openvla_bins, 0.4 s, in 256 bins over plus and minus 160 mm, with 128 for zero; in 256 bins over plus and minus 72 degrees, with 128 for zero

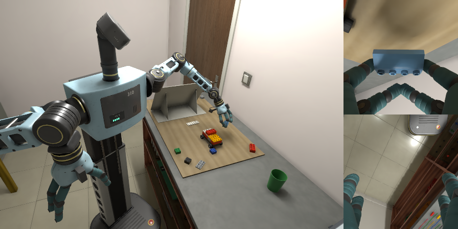R -235 205 500, -4 84 53, 64 -38 66, 112, tips 19 -66 131, 19 66 131, -19 66 131, -19 -66 131. L 377 49 1274, 49 84 23, 45 -47 76, 56, tips 19 33 130, 19 -39 131, -19 -5 124, -19 6 124. Base. Camera 1702, 4 -85 -53

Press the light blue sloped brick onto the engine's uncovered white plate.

128 128 128 128 128 128 255 128 128 128 128 128 128 128 128 128 128 128 128 65 136 117 127 165 151 95 128 128 128 128 128 128 128 128 128 128 128 128 128 128 128
